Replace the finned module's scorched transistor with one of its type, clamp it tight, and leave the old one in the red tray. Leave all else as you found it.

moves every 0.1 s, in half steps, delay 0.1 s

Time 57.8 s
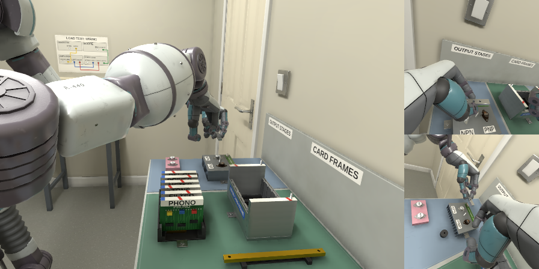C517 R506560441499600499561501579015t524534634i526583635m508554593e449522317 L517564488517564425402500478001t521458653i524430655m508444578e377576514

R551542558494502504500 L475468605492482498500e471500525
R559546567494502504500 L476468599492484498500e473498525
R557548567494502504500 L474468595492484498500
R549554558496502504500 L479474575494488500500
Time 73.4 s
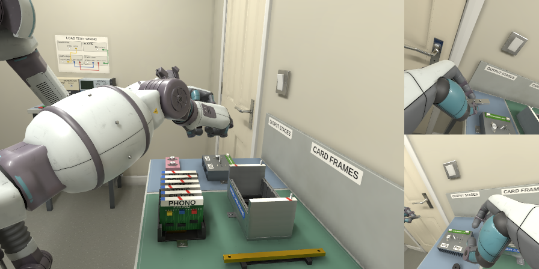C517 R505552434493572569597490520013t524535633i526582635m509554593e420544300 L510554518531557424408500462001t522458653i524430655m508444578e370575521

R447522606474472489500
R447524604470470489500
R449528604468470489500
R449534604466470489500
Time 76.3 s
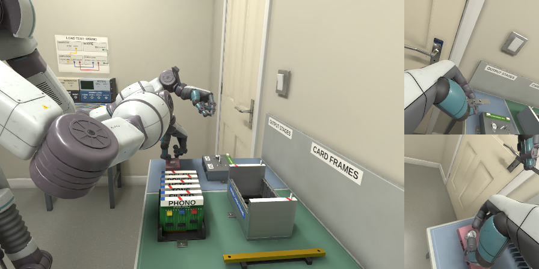C517 R477595487495600493562508578011t524536633i526580635m509554593e447543356 L510554518532557424408500462001t522458653i524430655m508444578e369575521

Rt500504500i501495500
Ri501495500
Ri501495500
Rt500498500i500498500
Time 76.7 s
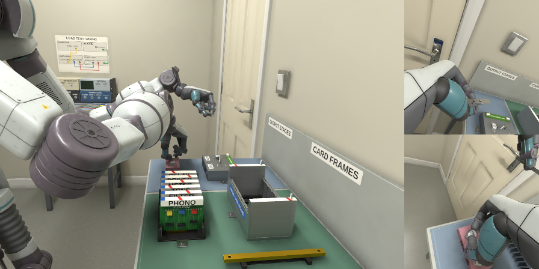C517 R477595487495600494562508578005t524539634i527574635m509554593e447543356 L510554518532557424408500462001t522458653i524430655m508444578e369575521

Rt500500499m500500499
R500502500t500503498i500498498m500500497
Rt500505498i500497498m500499496
Ri501496499m500500496
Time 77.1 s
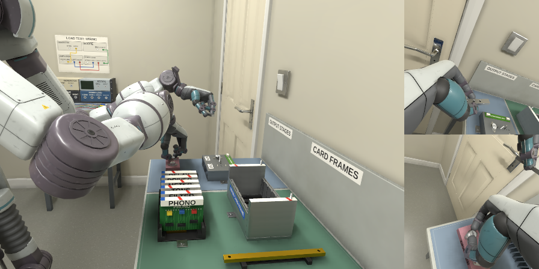C517 R477595487495600494562508578005t524539633i527574635m509554590e447543356 L510554518532557424408500462001t522458653i524430655m508444578e369575521

Rm500500496
Rm500500496
Rt501505499m500500496
Ri501496498m500500496
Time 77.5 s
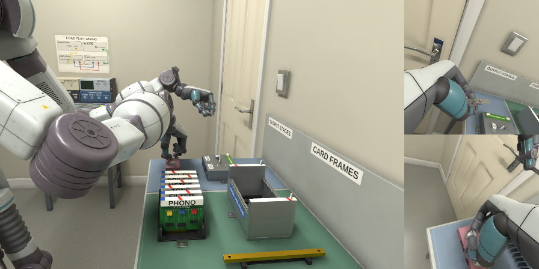C517 R477595487495600494562508578004t524539633i527573635m509554585e447543356 L510554518532557424408500462001t522458653i524430655m508444578e369575521

hold
Ri500495498m500500496
R500500500
hold
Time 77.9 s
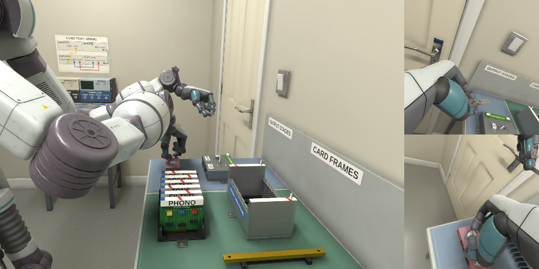C517 R477595487495600493562508578004t524539633i527573636m509554580e447543356 L510554518532557424408500462001t522458653i524430655m508444578e369575521

R500498500m500502498
R500496500
R500492500
R500486500
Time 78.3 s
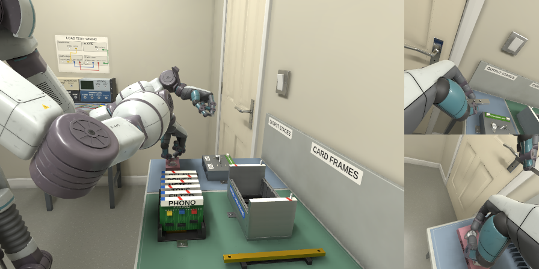C517 R477594487495600493562508578005t524539633i527573636m509556578e447543356 L510554518532557424408500462001t522458653i524430655m508444578e369575521

R500480500
R506468496
R514454493
R535444482
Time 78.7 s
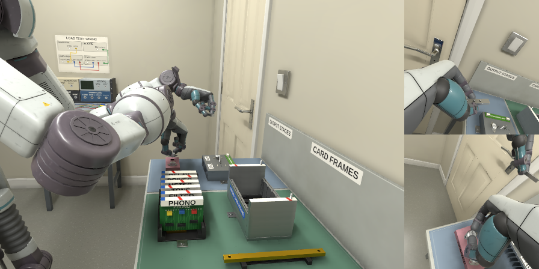C517 R479588486495600494562508578005t524539633i527573636m509556578e449540355 L510554518532557424408500462001t522458653i524430655m508444578e369575521

R557444469
R580452456e525456471
R590464450
R594476448
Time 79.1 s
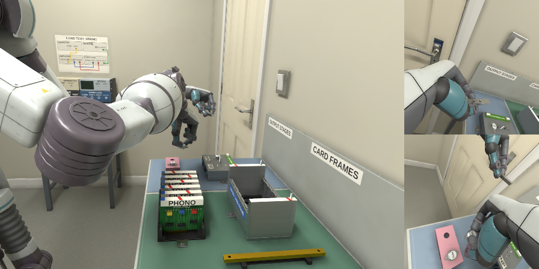C517 R493578478495600493562508578005t524539633i527573636m509556578e453532350 L510554518532557424408500462001t522458653i524430655m508444578e369575521

R596486448
R596494448
R596504446
R590514450
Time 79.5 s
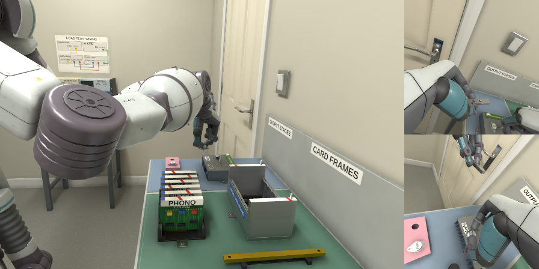C517 R512577468494600493562509578005t525539633i527573636m509556578e455528345 L510554518532557424408500461001t522458653i524430655m508444578e369576521

R578524457e504488492
R551532472
R525534485
R504528498
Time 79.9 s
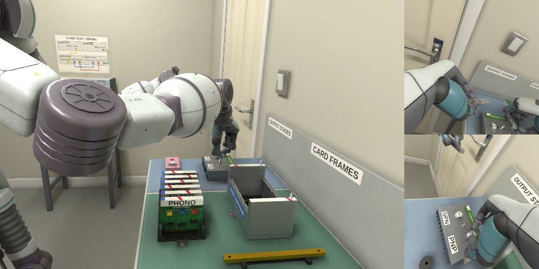C517 R524582461494600493562509578005t524539633i527573636m509556578e455527344 L510554518532558425408500461001t522458653i524430655m508444578e369575521

hold
R500500500
hold
hold
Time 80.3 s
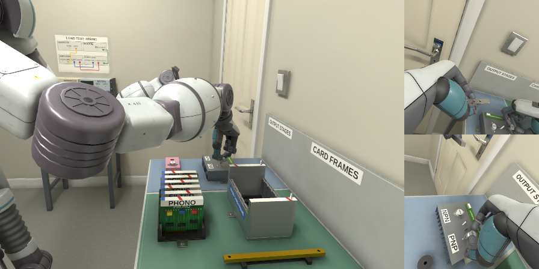C517 R524584461495600493562508578005t525539633i527573636m509556578e455528345 L510554518532557424408500462001t522458653i524430655m508444578e369575521

R500504502500492502500
R500506502500486504500
R500508502500490504500
R500510500
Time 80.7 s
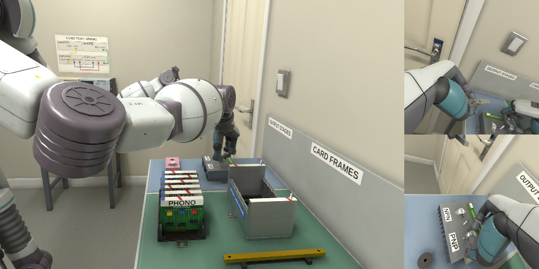C517 R523585461493600493557510582005t525539633i527573636m509556578e455528346 L510554518532557424408500462001t522458653i524430655m508444578e369575521

R500510500
R500512498
R500510500
R500512500
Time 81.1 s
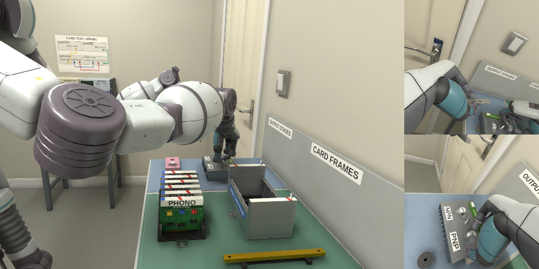C517 R524587461493599493557510582005t525539633i527573636m509556578e455529346 L510554518532557424408500462001t522458653i524430655m508444578e369575521

R500512500
R500512500
hold
hold
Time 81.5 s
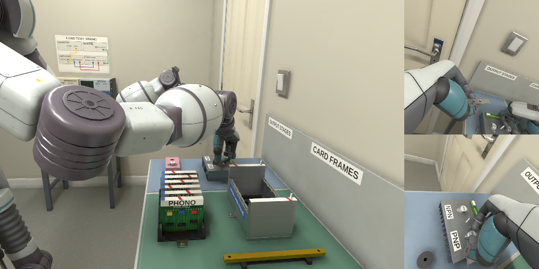C517 R524589461493599493557510582005t524539633i527573636m509556578e454529346 L510554518532557424408500462001t522458653i524430655m508444578e369575521

hold
Rt500504499i501495497
hold
R500500500 L500496500
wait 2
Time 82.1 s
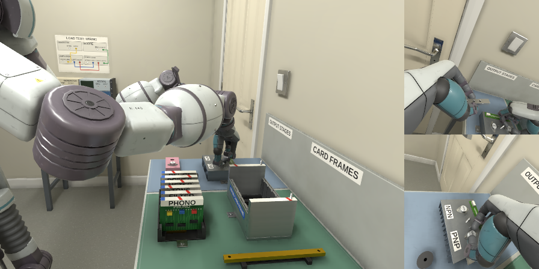C517 R524589461493599493557510582005t524539633i527573635m509556578e455529346 L510554518531557424408500462001t522458653i524430655m508444578e369575521

hold
R500500500 L500500500
hold
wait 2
Rt500503499i501497498
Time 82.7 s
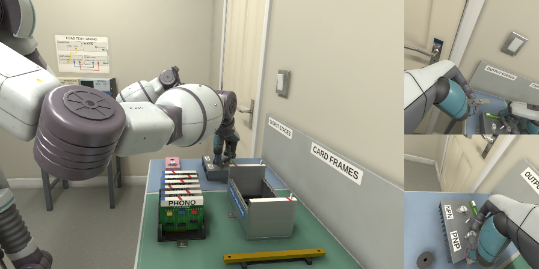C517 R524589462493599493557510582005t524539634i527573635m509556578e455529346 L510554518532557424408500462001t522458653i524430655m508444578e369575522

Rt500501500i500499500
Rt500499500i500501500
hold
Rt500498500i500502500
Rt500498500
Rt500496500i499506500m500499505
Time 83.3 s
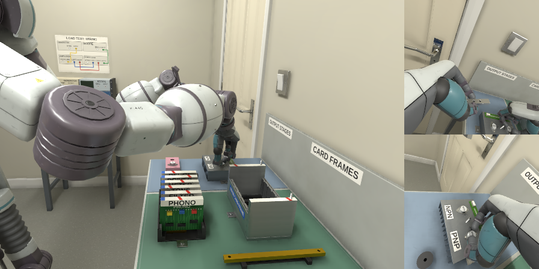C517 R524589462493599493557510582008t524537634i527575635m509556578e455529346 L510554518532557424408500462001t522458653i524430655m508444578e369575521

Rt500495500i499507500m500498509
Rt500498500i499506500m500498509
Rm500500508
R500498500m500501506
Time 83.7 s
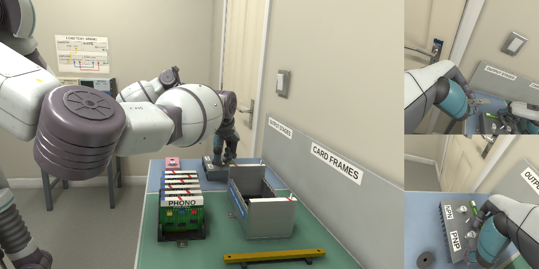C517 R524589462493599493557510582013t524534634i526581635m509554588e455529346 L510554518532557424408500462001t522458653i524430655m508444578e369575521

R500492500
R498486498500498500500m500500502
R498480498500494500500
R496476498500490500500
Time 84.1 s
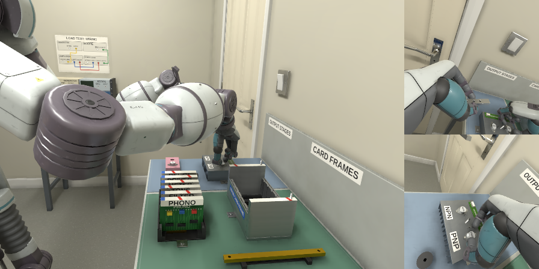C517 R523587461493599493556510582014t524534634i526582635m509554593e455528346 L510554518532557424408500462001t522458653i524430655m508444578e369575521

R494466498502480500500
R486460497504470500500
R476460493504464498500
R466464490504460500500 L502502496500502500500
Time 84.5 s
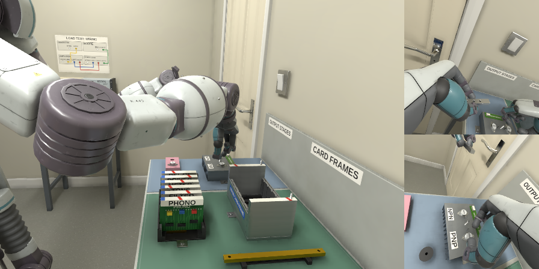C517 R522580461495600493542508590014t524534634i526582635m509554593e456525343 L510554518532557424408500462001t522458653i524430655m508444578e369575521

R458472488504460500500 L505510478502506500500
R457478486506460500500 L512520454504510500500
R451488486506460500500 L519532429506514502500
R451492484504460500500 L526538411508518502500
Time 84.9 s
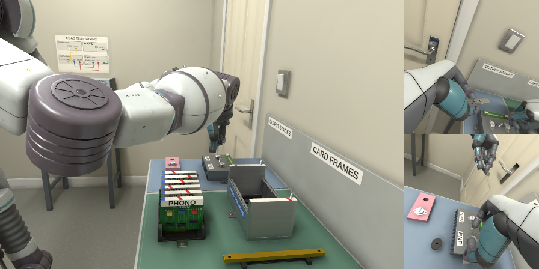C517 R513574459498600496516505599014t524534634i526582635m509554593e455525338 L511557512528559424406501466001t522458653i524430655m508444578e371576520

R449498484504460500500 L528540403510520502500
R451506486504460500500e495502486 L526542403510520502500
R452516488504460500500 L526544403510518502500
R460520488504464500500 L526544405508518502500
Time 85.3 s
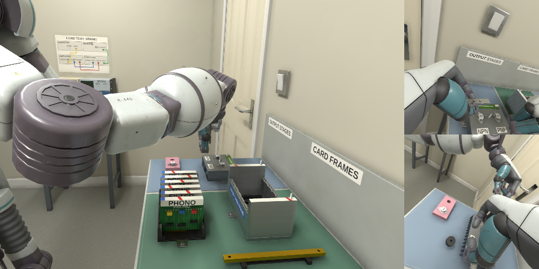C517 R503575456500600498488502599014t524534634i526582635m509554593e453526335 L516565493516564425402500479001t522458653i524430655m508444578e377576515

R474524491504472502500 L522552413506512502500
R488522495502480502500 L519554427504506500500t503488497i501508498e512512456
R496512500 L512546444
L508532464
